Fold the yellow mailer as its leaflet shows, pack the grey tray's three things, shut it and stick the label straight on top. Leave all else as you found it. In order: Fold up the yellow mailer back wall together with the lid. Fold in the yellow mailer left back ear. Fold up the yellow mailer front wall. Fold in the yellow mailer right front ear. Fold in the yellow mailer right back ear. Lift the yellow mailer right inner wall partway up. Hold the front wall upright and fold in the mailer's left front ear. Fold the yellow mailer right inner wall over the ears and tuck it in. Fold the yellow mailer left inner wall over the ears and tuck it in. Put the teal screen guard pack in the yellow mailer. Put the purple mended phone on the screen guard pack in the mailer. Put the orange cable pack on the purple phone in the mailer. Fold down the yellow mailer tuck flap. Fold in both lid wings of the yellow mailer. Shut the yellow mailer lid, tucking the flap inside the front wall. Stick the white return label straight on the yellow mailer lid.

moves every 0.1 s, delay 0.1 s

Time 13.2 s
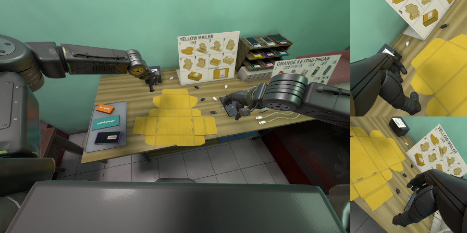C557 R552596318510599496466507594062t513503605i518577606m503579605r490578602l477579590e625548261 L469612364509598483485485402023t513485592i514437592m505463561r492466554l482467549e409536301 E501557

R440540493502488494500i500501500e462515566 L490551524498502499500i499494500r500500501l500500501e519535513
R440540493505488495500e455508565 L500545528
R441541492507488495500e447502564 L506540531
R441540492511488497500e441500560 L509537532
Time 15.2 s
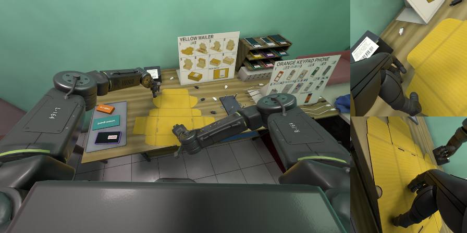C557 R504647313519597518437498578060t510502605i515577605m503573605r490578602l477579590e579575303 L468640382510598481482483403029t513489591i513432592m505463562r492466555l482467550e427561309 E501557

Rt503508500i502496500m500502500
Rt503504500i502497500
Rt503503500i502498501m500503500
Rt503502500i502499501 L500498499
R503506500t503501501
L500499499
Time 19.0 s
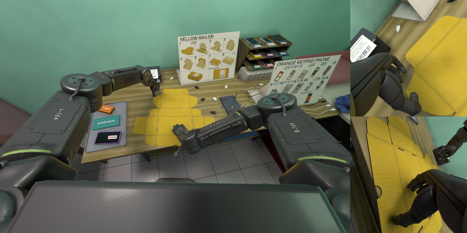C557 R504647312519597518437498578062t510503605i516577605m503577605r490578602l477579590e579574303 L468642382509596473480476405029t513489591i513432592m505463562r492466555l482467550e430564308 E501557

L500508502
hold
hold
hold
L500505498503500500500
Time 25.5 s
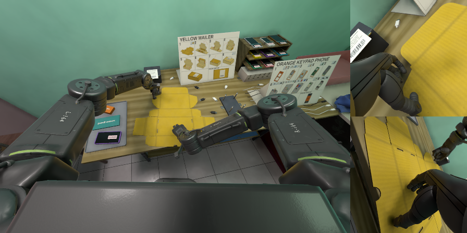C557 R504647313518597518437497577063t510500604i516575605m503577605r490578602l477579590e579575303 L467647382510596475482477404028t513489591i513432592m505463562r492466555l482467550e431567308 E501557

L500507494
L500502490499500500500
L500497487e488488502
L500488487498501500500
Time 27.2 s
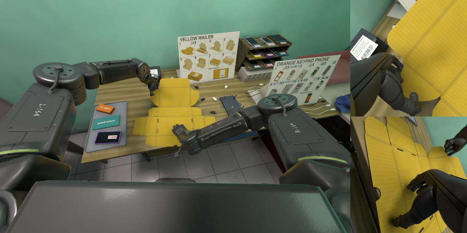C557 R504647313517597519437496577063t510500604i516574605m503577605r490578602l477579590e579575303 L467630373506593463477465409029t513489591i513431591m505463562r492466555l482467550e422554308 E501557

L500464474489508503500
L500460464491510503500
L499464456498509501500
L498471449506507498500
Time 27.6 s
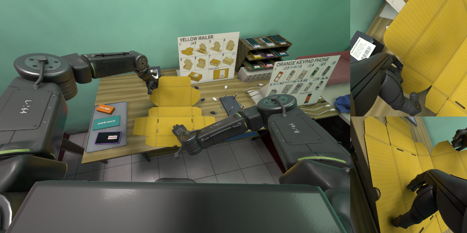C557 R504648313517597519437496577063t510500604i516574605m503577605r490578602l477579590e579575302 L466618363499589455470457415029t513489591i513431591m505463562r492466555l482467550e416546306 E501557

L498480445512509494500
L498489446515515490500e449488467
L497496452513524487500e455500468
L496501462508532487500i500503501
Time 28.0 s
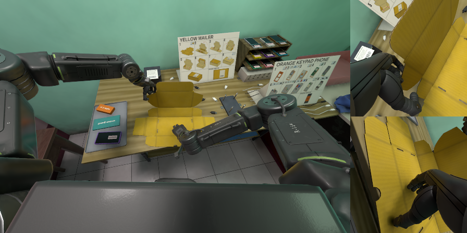C557 R504647313518597518437497577063t510501604i516575605m503577605r490578602l477579590e579575303 L466613348501595468458471414029t513489591i513432590m505463562r492466555l482467550e403540298 E501557

L496504472502537488500
L497508481496539490500
L499509487492539491500
L500510489490540492500
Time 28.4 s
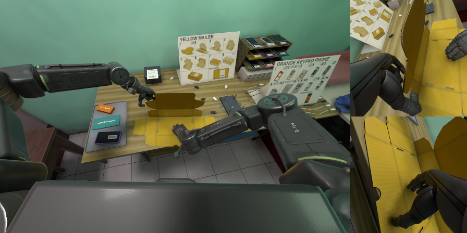C557 R504647313518597518437497577063t510500604i516575605m503577605r490578602l477579590e579575303 L465614339500595468420481443028t513489591i513434591m505463562r492466555l482467550e394547292 E501557

L502514489490540493500i499500500
L504520487492541495500i499499500e525523518
L506530485497537497500e525521517
L509539483506530500500e518519511
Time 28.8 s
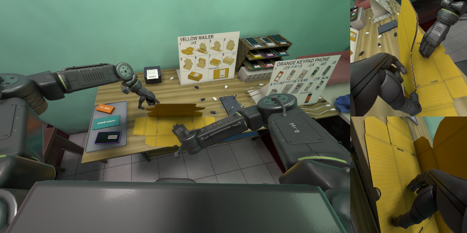C557 R504647313518597518437497577063t510500604i516574605m503577605r490578602l477579590e579575303 L465619335492592461403483481028t513489591i513434591m505463562r492466555l482467550e399553295 E501557

L509543484512520501500i499498501e508515504
L508539487514511501500
L506529491511505501500i499497501
L503516495507502500500
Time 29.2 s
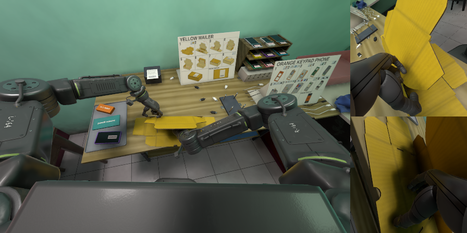C557 R504647313518597518437497577063t510501604i516575605m503577605r490578602l477579590e579575303 L468633331483596476401483501028t513489591i513434591m505463562r492466555l482467550e403559298 E501557

L501503505500500500500
L498491519492499500500i499496501
L497485533487494498500
R503506501 L495485541487485494500
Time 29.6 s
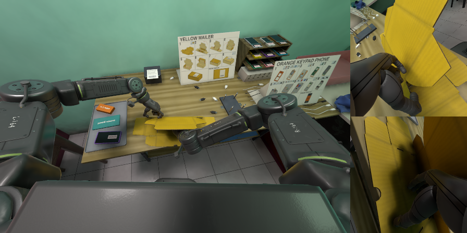C557 R504647313518597518437497577063t510501604i516575605m503577605r490578602l477579590e579575303 L467632335484595471401484501029t513489591i513431592m505463562r492466555l482467550e406560300 E501557

L493492543491477492500
L492500541495473493500e508509502
L483503535498475496500
L467501528500481498500i500501500
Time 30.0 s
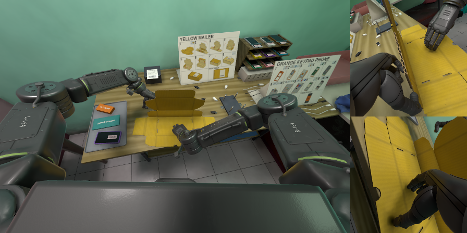C557 R504647313518597518437497577063t510500604i516575605m503577605r490578602l477579590e579575303 L466630347499592461403491479030t513489591i513430592m505463562r492466555l482467550e409563301 E501557

L450498520i500502500
L439495513501495500500
L446494508
L465496504500499500500
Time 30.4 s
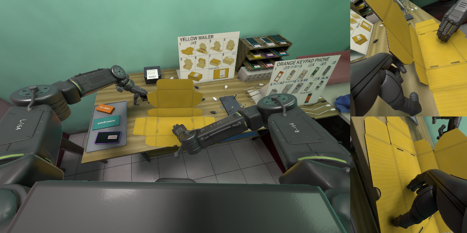C557 R504647313518597518437497577063t510500604i516575605m503577605r490578602l477579590e579575303 L448630353506592462406492467029t513489591i513431592m505463562r492466555l482467550e404564298 E501557

hold
hold
hold
hold
hold
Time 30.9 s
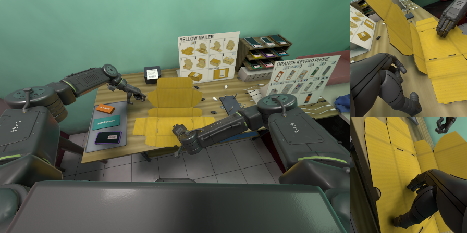C557 R504647313518597518437497577063t510500604i516575605m503577605r490578602l477579590e579575303 L444629354506592462406492467029t513489591i513431592m505463562r492466555l482467550e404564297 E501557

hold
L502500500
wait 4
Lt500502503i500498504m500500504r500501501
Lt501507509i501491510m499497517r500502510l501502505
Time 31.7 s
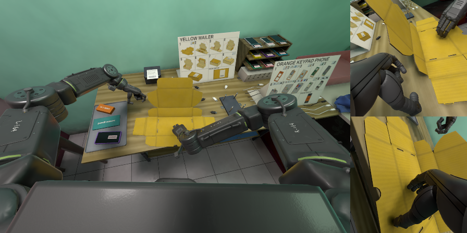C557 R504647313518597518437497577063t510500604i516575605m503577605r490578602l477579590e579575303 L444630354506592462406492467029t513489591i513431592m505463562r492466555l482467550e404564297 E501557

Lt501514513i502484512m498479536r499494532l501500522
Lt498518509i503483507m498459537r497467545l498480539
Lt499515504i504490503m499451525r497445536l493451533
Lt500508500r499455518l493449516
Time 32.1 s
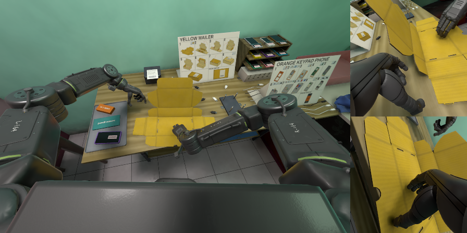C557 R504647313518597518437497577063t510500604i516575605m503577605r490578602l477579590e579575303 L444630354506592462406492467067t513505604i515413604m503438602r490452595l482461581e404564297 E501557

Lt500503500i502499501m500482501r500474502l496462498
Lt500501500r501488498l500485495
hold
L501501498499496502500t500492501i500504501m500505500r500502499l501505503e498495500
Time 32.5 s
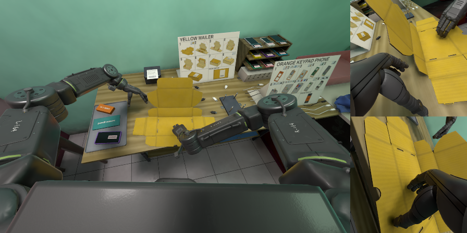C557 R504647313518597518437497577063t510500604i516575605m503577605r490578602l477579590e579575303 L444630354506592462406492467081t513510603i517413605m503411605r490413603l476414587e404564297 E501557

L500505496496485505500t500490501i500505500m500510500r500507500
L499510494494474508500t500492501i500504500m500505500r500505500
L498513492492466510500t500496500i501500499m500505500r500504500l500501501
L498514491491464511500i501497499m500503500r500504500l500501500
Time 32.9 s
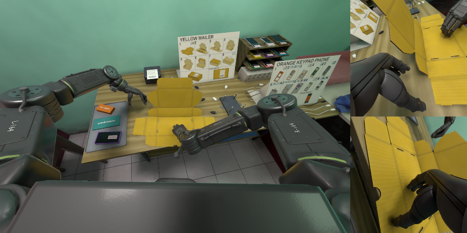C557 R504647313518597518437497577063t510500604i516575605m503577605r490578602l477579590e579575303 L444631353507591460412486455069t513501605i517420607m503419605r490417602l477419589e401563296 E501557

L498513491491463511500i501496498e486486492
L501513491492465510500t500498500i500493498m500500499r500502500e491483496
L510513490493469509500t500488501i500498500m500502500e497484500
L520511489494477507500t499500500i500496498m500501500
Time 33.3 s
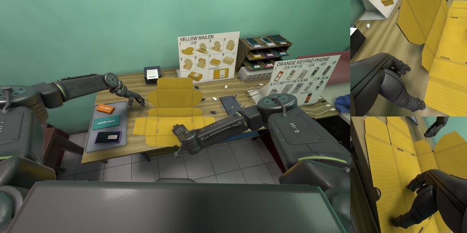C557 R504647313518597518437497577063t510500604i516575605m503577605r490578602l477579590e579575303 L444636350514588454444469423067t513499605i518419607m503421605r490421602l478423591e396557292 E501557

L531509488496486504500t500502500i500499499m500500501
L532504484i500500499m500499500
L523495476i500503500
L515487469t500494500i500502500m500502499
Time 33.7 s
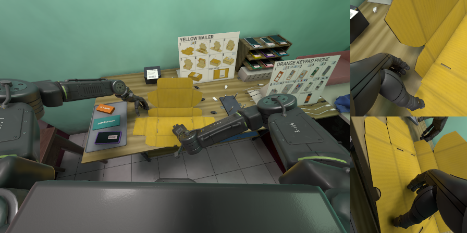C557 R504647313518597518437497577063t510500604i516575605m503577605r490578602l477579590e579575303 L453639345518586453458463417067t513499605i518418606m503421605r490421602l478423591e397554294 E501557

L514482465501500500500t500501500i500499500m500501500
L521483467503499502500i500501500m500499500e491484493
L531487473507499504500i501502500m500499501e499490500
Re500503499 L538493482512498506500i501504499m500499500e507498506
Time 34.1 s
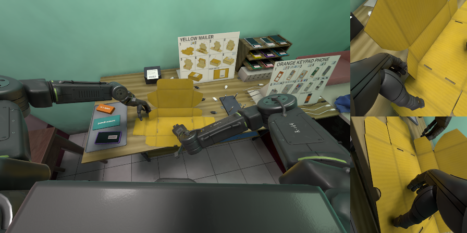C557 R505647313518597519437497577063t510500604i516574605m503577605r490578602l477579590e579575303 L458634335517588455460465415066t513499605i517419606m503422605r490421602l478423591e394549291 E501557

Re499502499 L541500492519497508500e514506512
L539506500524496509500e519515515
L534512508524496509500e521521516
L528517513522497507500e525526516
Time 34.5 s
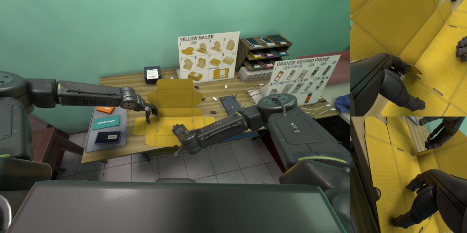C557 R504647313518597518437497577063t510500604i516575605m503577605r490578602l477579590e579575303 L469634332510595471465476409065t513500605i517423605m503421605r490421602l477422591e397550294 E501557

L524520515520498507500i501499501
L520519514518499506500i501498501
L513513509
L507504503i500498500
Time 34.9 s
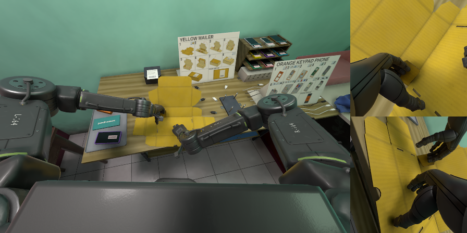C557 R504647313518597518437497577063t510501604i516575605m503577605r490578602l477579590e579575303 L477640338502600495468495405065t513500605i518423605m503421605r490421602l477422591e405559299 E501557

L506493494
L508485488501502500500
L510479486501508500500
L510478488501515500500
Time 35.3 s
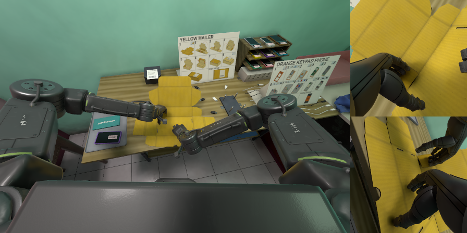C557 R504647313518597518437497577063t510501604i516575605m503577605r490578602l477579590e579575303 L480639337500600500468500405066t513500605i518421606m503421605r490421602l477422591e406560300 E501557

L509481494500524500500e495477500
L507483499500531500500e495471500
L506485502501535499500e499467502
L505487503501531499500
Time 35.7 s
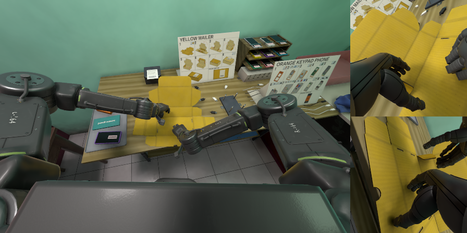C557 R504647313518597518437497577063t510501604i516575605m503577605r490578602l477579590e579575303 L483632334500600501447501415066t513500605i518421605m503421605r490421602l477422591e405554300 E501557

L503491502501521499500i500501500
hold
hold
hold
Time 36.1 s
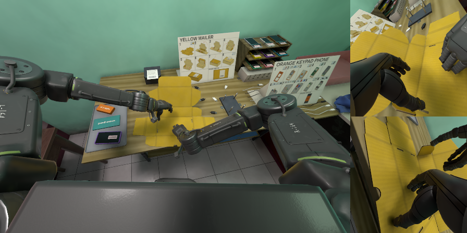C557 R504648313518597518437497577063t510501604i516575605m503577605r490578602l477579590e579575303 L484629335501600502426502433066t513500605i518422605m503421605r490421602l477422591e405546300 E501557

L501500500
Rt503504500i501498500m500496500r500490500l500496501 Lt500503500i500497500m500498500r500497500l499496498
R505497495501500501500t503513500i501494500m500494500l500491501 Lt500508499i500493500m500492500r500492500l500494497
R507487489503501503500t503525498i501488500m500491499 Lt500510498i500490499m500489500r500489500l499490495
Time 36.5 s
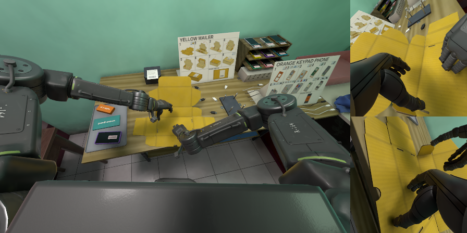C557 R504648313518597518437497577062t510501604i516575605m503576605r490574602l477577591e579575303 L484629335501600502425502434069t513502605i518420606m503420605r490420602l477421590e405546300 E501557

R513482481510502511500t504535495i501482499m500491499
R518483475517504520500t503530492i500482497m500488498r500497500l500497500e542524466 L500499498500501500500t500504499m500496500
R523489470523505527500t500491501i500502500m500497501e554540443 L502501497500511500500
R525493469525506529500e556546426 L505503496499524500500e519479509
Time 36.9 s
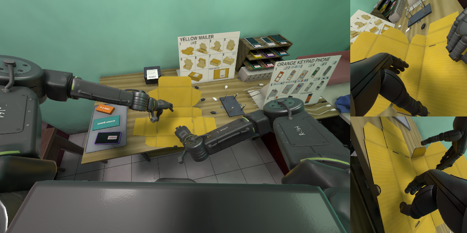C557 R507643308509596526439484578017t514532601i517558604m503566604r490568602l477570591e586577298 L484629335502600501425502434081t513510603i518411604m503410605r490410602l477414587e405545299 E501557

R522496475522505524500e544536432 L505503498500528500500e527471512
R515499484514503515500e526520455 Le522478509
Re512508479 L501500501501509500500
hold
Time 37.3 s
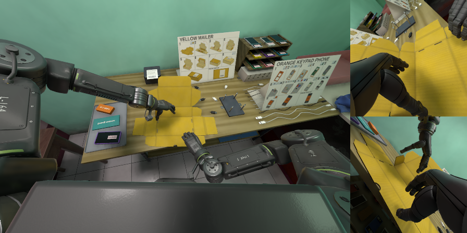C557 R513641301485586548453451573039t513514604i517566605m503566605r490566602l477568591e601590278 L485630334502600500411502455081t513510603i518411604m503410605r490410602l477413586e410538303 E501557

hold
hold
L500500498
L500499499
Le493510498
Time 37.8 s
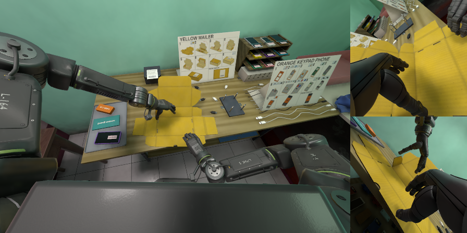C557 R514641300483585550454449572040t513513604i517566605m503566605r490566602l477568591e602590276 L485630334502600501410502457081t513510603i518411604m503410605r490410602l477413586e413536303 E501557

L500499499e483522494
Le477536491
Re500500501 L500500498e475541488
Le476544486
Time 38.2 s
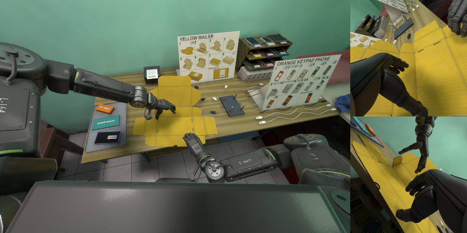C557 R514641300483585550454449572040t513513604i517566605m503566605r490566602l477568591e602590276 L485629335501600501410502457081t513510603i518411604m503410605r490410602l477413586e408542301 E501557

Le480545485
Le483548483
Le486547482
R503501495504501505500e505505488 L499502499500506500500e493538487
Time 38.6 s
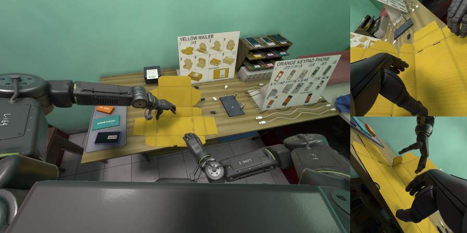C557 R514641300483585550454449572040t513513604i517566605m503566605r490566602l477568591e602590276 L486630334501600501410501457081t513510603i518411604m503410605r490410602l477413586e401557297 E501557

R510502488512502512500e511512469 L501503499500518500500
R516510485520504519500e511521454 L503512499500527499500
R518522487526505522500e502530449 L506526498501529499500
R514526495523503519500e495530457 L505539498501523499500
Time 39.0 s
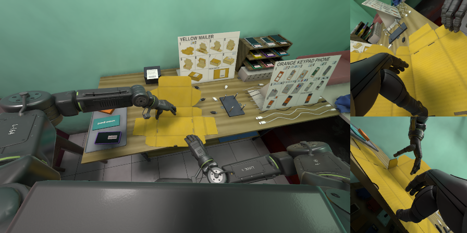C557 R516642298476577558461437568040t513513604i517566605m503566605r490566602l477568591e605593268 L486631334501600500404501471081t513510603i518411604m503410605r490410602l477413586e401566294 E501557

R507519505515501511500e494521471 L503546499501514500500
R502509515507500505500e497510484 L500542500
R500502521e499503494 L499532500
R500495519 L499520499
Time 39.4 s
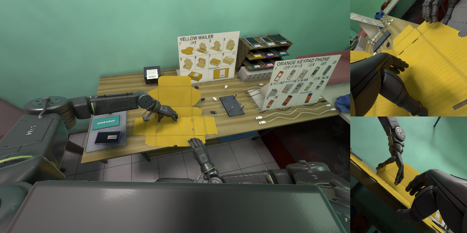C557 R519648301466559573475419554040t513513604i517566605m503566605r490566602l477568591e604601257 L487646334502600500400502492081t513510603i518411604m503410605r490410602l477413586e407575295 E501557

R499487511
R495482506
R489481506t500501500
R487486506
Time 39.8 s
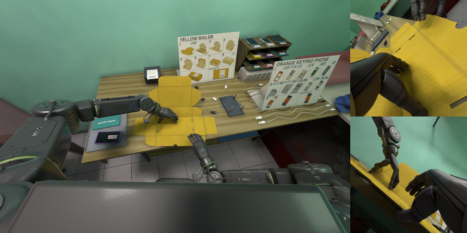C557 R518645305466559573476419553042t513511604i517566605m503566605r490566602l477568591e604600258 L487648335503600501400503492081t512511603i518411604m503411604r490410602l477413586e407576296 E501557

R490491504t501505500
Rt503508501 Lt501498501m500499502
Rt504510501
Rt505512501 Lm500498502
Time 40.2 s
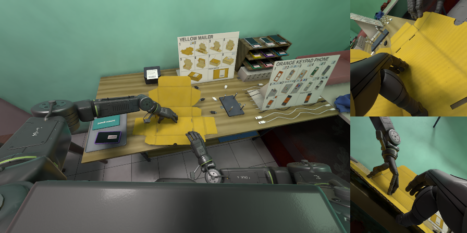C557 R515641306466559573475419554048t509506604i517566605m503566605r490566602l477568591e603601259 L487648335503600501400503491081t512512603i518411604m503411604r490410602l477413586e407576296 E501557

Rt506514500 Lt502497501
Rt507514500
Rt507515500
Rt507514499 Lt502497501m500497502
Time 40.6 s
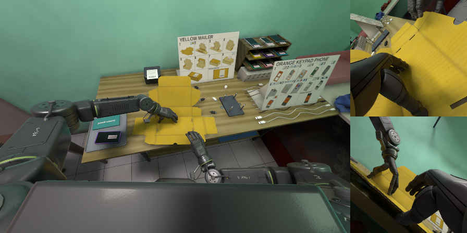C557 R515641306466559573475419553044t510509605i517566605m503566605r490566602l477568591e603601259 L487648335503600501400504491081t512512603i518411604m503411605r490410602l477413586e407576296 E501557

Rt507514499
Rt507513499 Lt502496501
Rt506512499 Lm500497501
R502498500t506512499
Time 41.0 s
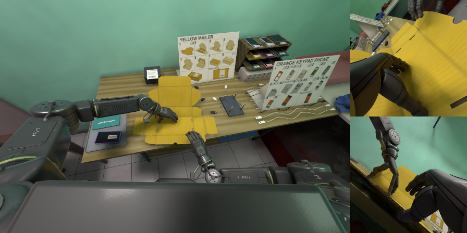C557 R516641306466559573475419553041t512513605i517566605m503566605r490566602l477568591e604601259 L487648335504600501400504491081t513511603i518411604m504411606r490410602l477413586e407576296 E501557

R503496498 Lt502496501m500497500
R496492500 Lt502495501
R485488502499500500500
R475485505 Lt502494501m499497500
